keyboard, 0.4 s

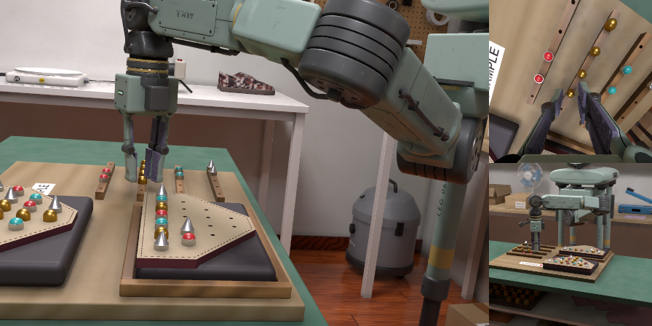R -144 205 832, 0 100 0, 81 0 59, 26. Camera 258, 2 21 98, 100 -9 0

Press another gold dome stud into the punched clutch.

> f2 x26
